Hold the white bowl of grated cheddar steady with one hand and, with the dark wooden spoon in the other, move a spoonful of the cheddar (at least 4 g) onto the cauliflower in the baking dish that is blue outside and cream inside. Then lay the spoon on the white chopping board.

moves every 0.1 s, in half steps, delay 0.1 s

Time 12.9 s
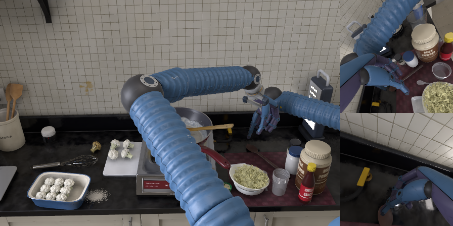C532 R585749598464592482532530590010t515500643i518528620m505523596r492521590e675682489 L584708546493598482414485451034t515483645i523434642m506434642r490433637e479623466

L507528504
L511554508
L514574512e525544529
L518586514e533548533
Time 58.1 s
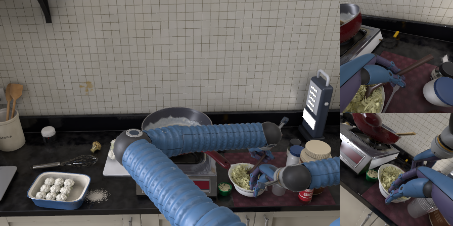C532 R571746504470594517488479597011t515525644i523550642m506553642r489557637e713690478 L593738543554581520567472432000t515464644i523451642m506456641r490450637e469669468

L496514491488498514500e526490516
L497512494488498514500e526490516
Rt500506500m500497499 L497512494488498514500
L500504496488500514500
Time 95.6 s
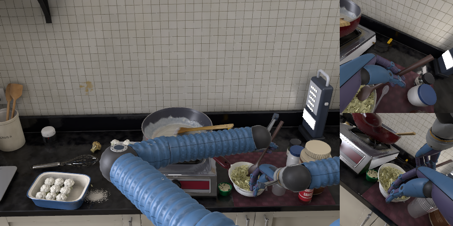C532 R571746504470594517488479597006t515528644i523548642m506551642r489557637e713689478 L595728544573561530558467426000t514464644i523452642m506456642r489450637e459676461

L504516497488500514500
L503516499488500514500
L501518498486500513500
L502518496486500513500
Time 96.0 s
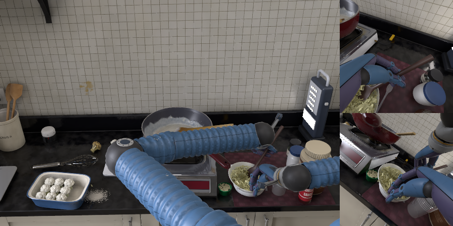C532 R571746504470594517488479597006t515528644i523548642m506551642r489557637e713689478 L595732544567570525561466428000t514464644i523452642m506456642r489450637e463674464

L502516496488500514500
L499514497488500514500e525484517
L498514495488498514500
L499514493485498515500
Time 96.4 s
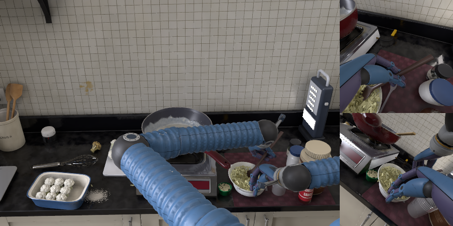C532 R571746504470594517488479597006t515528644i523548642m506551642r489557637e713689478 L594737544559579517565466432000t514464644i523452642m506456642r489450637e467671467

L497516492485500515500
L498512495485500515500
L500510496485500515500
L502508496487500516500
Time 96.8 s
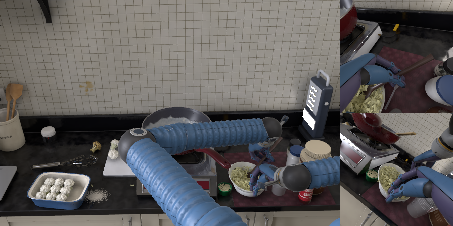C532 R571746504470594517488479597006t515528644i523548642m506551642r489557637e713689478 L593741542551586509569466436000t514464644i523452642m506456642r489450637e472669470

L503508499487498516500
L503508504485496515500
L501506507484494514500
L500504509485492515500
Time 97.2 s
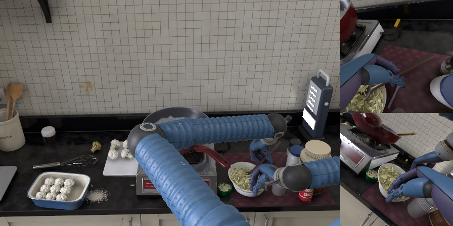C532 R572746504470594517488479597006t515528644i523548642m506551642r489557637e713689478 L593744542542591501573467440000t514465644i523452642m506456642r489450637e478667474

L500502509486492513500e545492521
Re501506498 L502500510486492513500
L501496512486492513500
Rm500498500 L502496510486492513500
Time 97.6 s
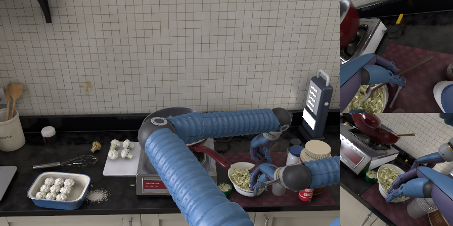C532 R572746504470594517488478597005t515529644i523548641m506551641r489557637e713688478 L592745544532594492580468449000t514465644i523452642m506456642r489450637e486665478

L503478511487492511500
L504468505489494508500
Rt500505500i499498500 L504460500493496505500e527478509
L505452498496498503500
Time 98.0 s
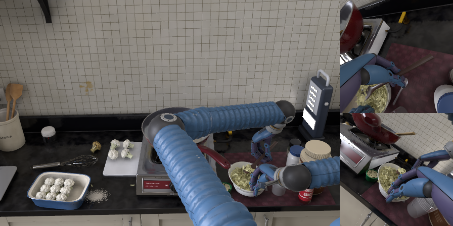C532 R572746504470594517488479597005t515529644i523547641m506551642r489557637e713689478 L593741546527595485585470456000t514465644i523452642m506456642r489450637e493663481

L507448499
Ri500498499m499497499 L505464496498500499500
L504468497
Rt501506500i500497499
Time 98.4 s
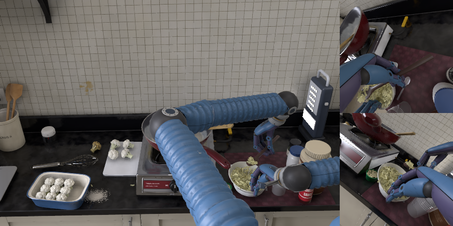C532 R572746504470594517488479597005t515529644i522547642m506551642r489557637e713688478 L594733546526595484585470457000t514465644i523452642m506456642r489450637e495658481

Rm500497499 L501492498
hold
hold
hold
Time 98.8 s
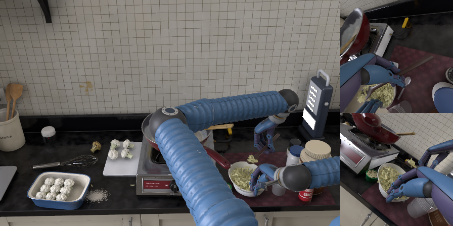C532 R572746504470594517488479597004t515529644i523547642m506550642r489557637e713688478 L594731546526595484585469457000t514465644i523452642m506456642r489450637e495658481

hold
L499496497
hold
hold
L499496497
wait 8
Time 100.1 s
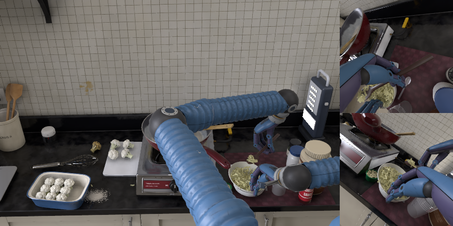C532 R572746504470594517488479597004t515529644i523547642m506550642r489557637e713688478 L594731546526595484585469457000t514465644i523452642m506456642r489450637e494658481

hold
hold
hold
hold
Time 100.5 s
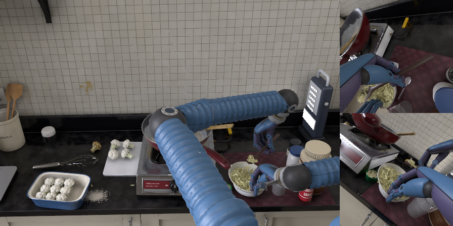C532 R572746504470594517488479597004t515529644i523547642m506550642r489557637e713688478 L594731546526595484585469457000t514465644i523452642m506456642r489450637e494658481

hold
hold
hold
hold
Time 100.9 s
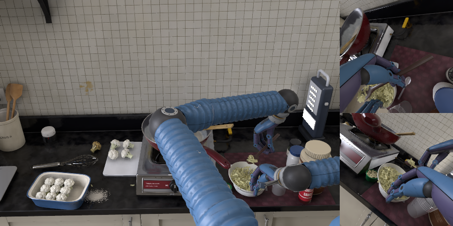C532 R572746504470594517488479597004t515529644i523547642m506550642r489557637e713688478 L594731546526595484585469457000t514465644i523452642m506456642r489450637e494658481

hold
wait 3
Li498511496
hold
hold
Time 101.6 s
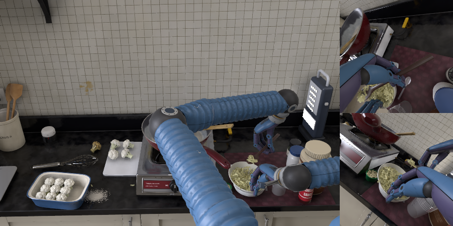C532 R572746504470594517488479597004t515529644i523547642m506550642r489557637e713688478 L594731546526595484585469457000t514464644i523452643m506456642r489450637e494658481

hold
hold
hold
hold
hold
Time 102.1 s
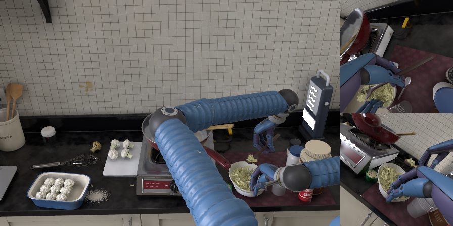C532 R572746504470594517488479597004t515529644i523547642m506550642r489557637e713688478 L594731546526595484585469457000t514464644i523452643m506456642r489450637e494658481

Li497512495
hold
Rt500505500
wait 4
L501492498
L501486498
L501480498
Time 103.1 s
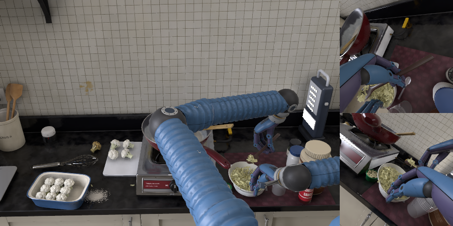C532 R572746504470594517488479597004t515529644i523547642m506550642r489557637e713688478 L594731546526595484585469457000t514465644i523452643m506456642r489450637e494657481

L500474496
L498466495502500501500
L496458495
L494448495502502501500
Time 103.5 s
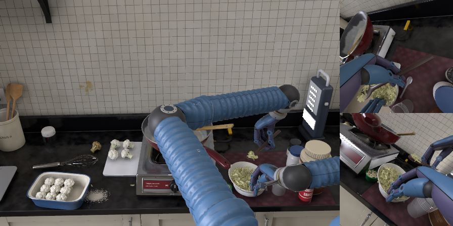C532 R572746504470594517488479597004t515529644i523547642m506550642r489557637e713688478 L593725545526595485585470457000t514465644i523452643m506456642r489450637e494655481

L493440492502504501500e497470496
L489434490502504501500e490468493
L483430489501504503500e487470491
Rt501506500 L472434485501506503500e478470486
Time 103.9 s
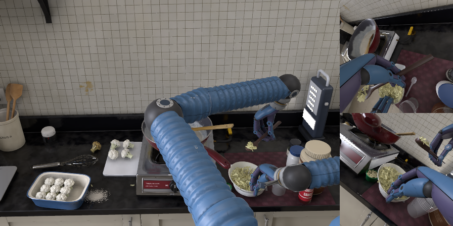C532 R572746504470594517488479597004t515529644i523547642m506550642r489557637e713688478 L591713544525596486584471455000t514465644i523452643m506456642r489450637e492649479

L461440484500506500500e466476482
L447448481500506500500e454482476
L438452481500508500500e446480470
Rt500506500 L428466478500508500500
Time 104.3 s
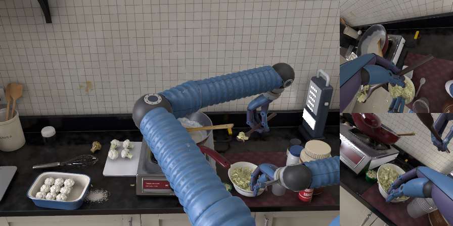C532 R572746504470594517488479597004t515529644i523547642m506550642r489557637e713688478 L582701541524596485582472451000t514465644i523452643m506456642r489450637e484643475

L421472479500508500500
L410480478500508500500
L404490477497508501500e424504451
Rt500505500 L399494477497508501500e426504448
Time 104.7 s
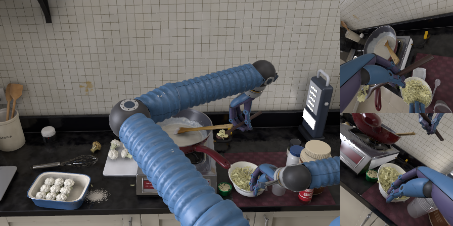C532 R572746504470594517488479597004t515529644i523547642m506550642r489557637e713689478 L564697537523596484579472446000t514465644i523452643m506456642r489450637e469642466

Rt501506500 L399492477500508500500i497513494e426508443
Rt500505500 L398498476500508500500e426512439
L398494476499508502500
Rt500507500 L398494476499508502500
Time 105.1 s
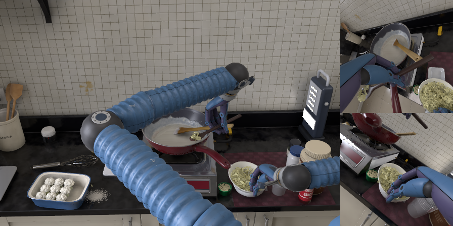C532 R571746504470594517488479597004t515529644i523547642m506550642r489557637e713688478 L542697532523596482576471441000t514465644i523453642m506457642r489450637e452642453

Rt500506500 L398496479500506500500
L399496477500506500500e442514434
L398494476499508502500e444510430
L398494476499508502500e447514429
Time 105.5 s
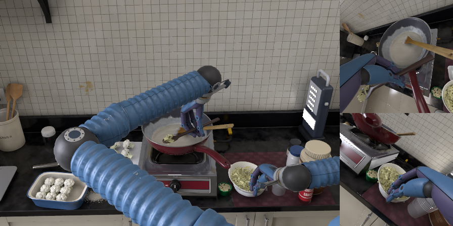C532 R571746504470594517488479597004t515529644i523547642m506550642r489557637e714688478 L520697527521596481573471438000t514465644i523453642m506457642r489450637e438645438

L399494477500508500500e449518428
L399496477502508501500e454518429
L398496479502508501500e459518431
L400502479500510500500e465520437
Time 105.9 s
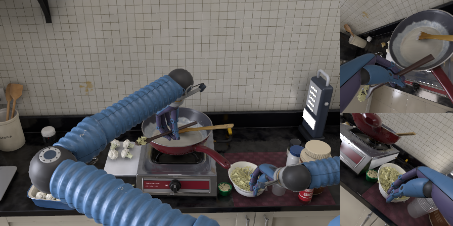C532 R571746504470594517488479597004t515529644i523547642m506550642r489557637e714688478 L497697523520596480569472433000t514465644i523453642m506457642r489450637e427648422

L404506481499512502500e470520441
L407516483499512502500e471520440
L410522487500514500500
L412530490500516500500
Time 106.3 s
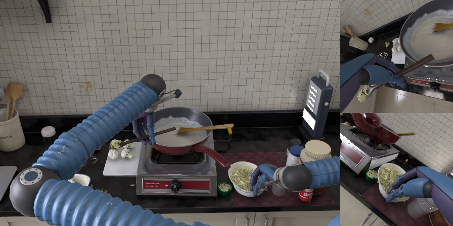C532 R571746504470594517488479597004t515529644i523547642m506550642r489557637e714688477 L479699519518596478564471428000t514465644i523453642m506457642r489450637e420652408

L416536492502518501500
L419542496502520501500
L420548497500522500500
L427552498500522500500
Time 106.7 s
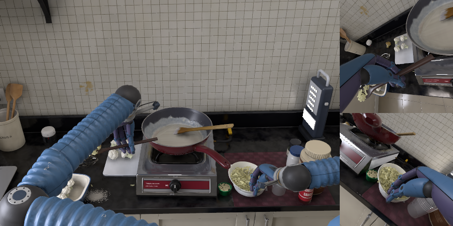C532 R571746504470594517488479597004t515529644i523547642m506550642r489557637e714688477 L458709518515596475552471419000t514465644i523453642m506457642r489450637e416657398

L428554499503520499500
L433550499504518497500
L433546499502516496500
Re496502503 L437542499502514496500e497504489
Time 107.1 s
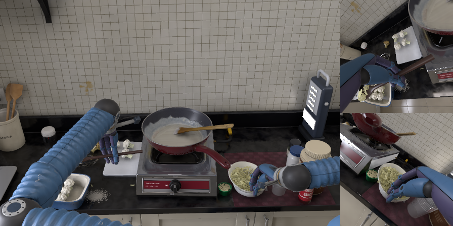C532 R571746504470594517488479597004t515529644i523547642m506550642r489557637e714688477 L444719518513596474541471413000t514465644i523453642m506457642r489450637e414661391

L442538499503514495500
L447530497504510493500
L450524496506506489500
L457514496507504486500
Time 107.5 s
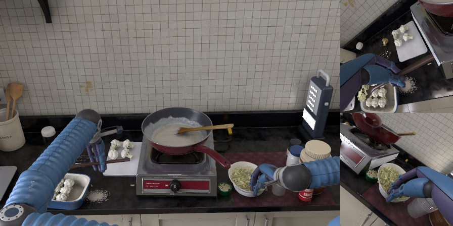C532 R571746504470594517488479597004t515529644i523547642m506550642r489557637e714688477 L430729518515595474530470409000t514465644i523453642m506457642r489450637e413662388

L462506496511502483500
L467500494512500481500
L470494493514500478500t503484498i497512495
L476486494517498475500
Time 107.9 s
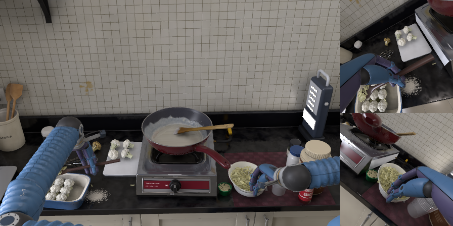C532 R571746504470594517488479597004t515529644i523547642m506550642r489557637e714688477 L422731518527594480525474407000t514465644i523453642m506457642r489450637e412664384

L477482492518496473500
L480474490519494472500
L482470491523494469500
L483472489523494469500
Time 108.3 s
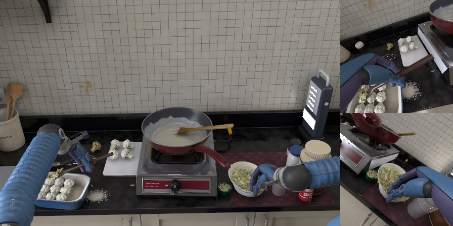C532 R571746504470594517488479597004t515529644i523547642m506550642r489557637e714688477 L419728518543590492523481405000t515464645i523453642m506457642r489450637e411664377

L484472492521494468500
L486472493521494468500
L486474493521494468500
L489476492520494470500
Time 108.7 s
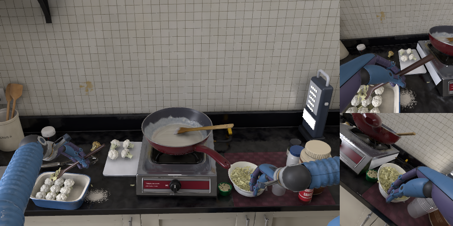C532 R571746504470594517488479597004t515529644i523547642m506550642r489557637e714688477 L416722517565576509524492403000t515464645i523453642m506457642r489450637e410665370

L489478492519494472500
L490478493516494477500
L492480494515496481500
L494484495511496483500
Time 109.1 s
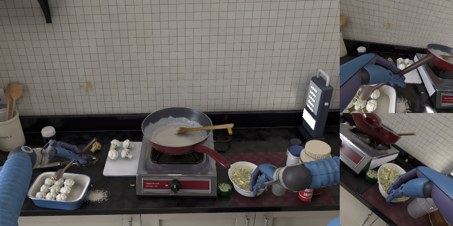C532 R571746504470594517488479597004t515529644i523547642m506550642r489557637e714688477 L414717517577560521527500404000t515464645i523453642m506457642r489450637e410665366

L496488495509498487500
L498490495507498490500
L500492496504498493500
L502492496502500496500
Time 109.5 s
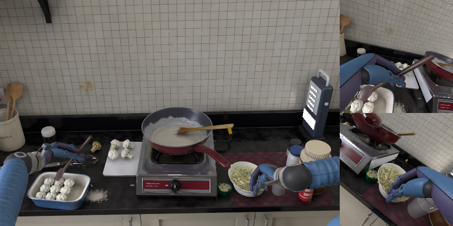C532 R571746504470594517488479597004t515529644i523547642m506550642r489557637e714688477 L413715516581552526529503404000t515464645i523453642m506457642r489450637e410666365

hold
hold
hold
hold
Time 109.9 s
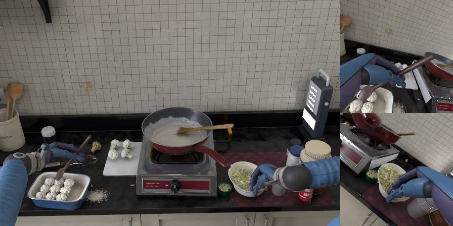C532 R571746504470594517488479597004t515529644i523547642m506550642r489557637e714688477 L413715516582551526528503404000t515464645i523453642m506457642r489450637e410666364

Lt501485498
L505494498
hold
hold
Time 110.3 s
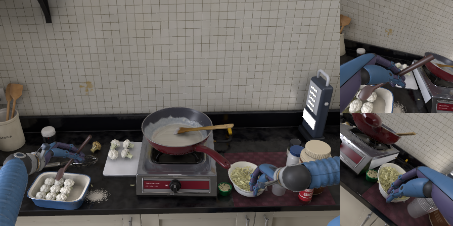C532 R571746504470594517488479597004t515529644i523547642m506550642r489557637e714688477 L413715516582551526528503404000t514464645i523453642m506456642r489450637e410666364

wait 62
Rt501505500i500499499m500498499 L504494497499504502500
Rt500499500i500505500m500504500r500503500 L505496496500508504500
Rt500492500i501513500m500508499r500508500 L505496496498514508500
Rt500488500i500517501m500514501r500510500 L504496493497522510500
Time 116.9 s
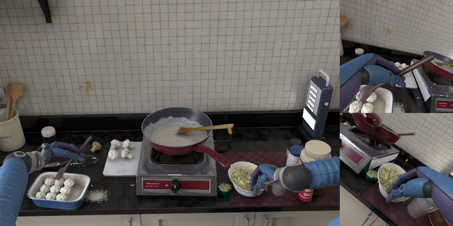C532 R571746504470594517488479597006t515529644i523549642m506552642r489558637e714688477 L413715516582553523524504403000t514464645i523453642m506457642r489450637e410666365

Rt500489500i500515501m500513501 L506494492497528514500
Rm500509500 L509496491497532519500
Ri500503500 L508496489497534519500
L507496490495534518500
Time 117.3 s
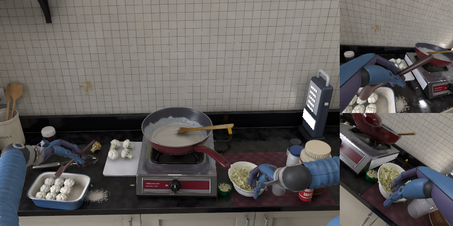C532 R571746504471594517488479597034t515517644i523566643m506566642r489567637e714688477 L414716513578562505504503400000t514464645i523453642m506457642r489450637e410666372

L509496491495534518500
L512498490495534518500e507494556
R504492497 L510498489495534518500e508492554
R505484496 L510496489497536519500e511492553
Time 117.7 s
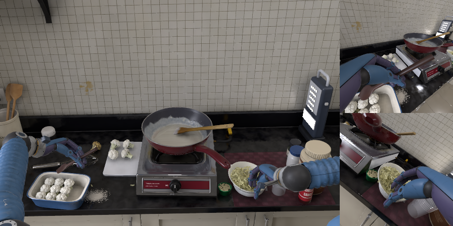C532 R571746504471594517488479597034t515517644i523566642m506567642r489567637e714688477 L415717511569571484479498402000t514464645i523453642m506457642r489450637e411665380

R508478493 L511498488496536521500
R511464492 L513496489494534520500
R514456490 L511498488495534518500
R516448486 L513498489495534518500
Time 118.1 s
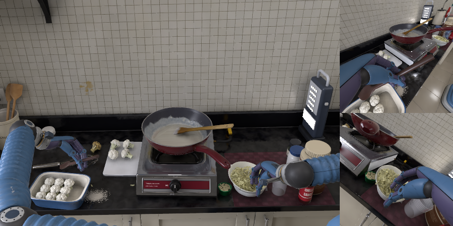C532 R573741503470594517488479597035t515517644i523566642m506567642r489567637e716686477 L416718508552578466456491411000t514464645i523453642m506457642r489450637e413664388

R517440480 L513498489497534519500
R517434475 L513498489497534519500
R517428468 L512498486495534518500
R516426465 L512500486495534518500
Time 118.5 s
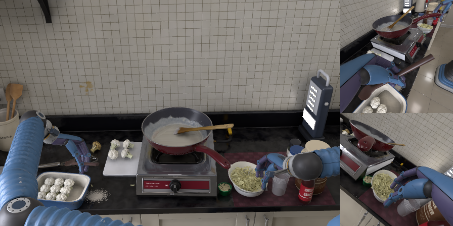C532 R576730499470594517488478597035t515517644i523566642m506567642r489567637e719679477 L417719505534583455439483422000t514464645i523453642m506457642r489450637e414663394

R515432467e497478501 L513500489495536518500e512490538
R512444472e496466503 L511500492496536516500
R509460478e498470504 L509498500498536512500
R506470485 L506498505500536509500
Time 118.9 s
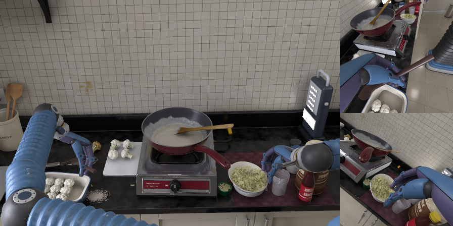C532 R578717493470594517488479597035t515517644i523566642m506567642r489567637e721672477 L417720503511584447424473441000t514464645i523453642m506457642r489450637e416661400

R504484493 L502498513502536505500
R502492496 L501498519503538504500
L501498521504538502500
L500498522503538499500
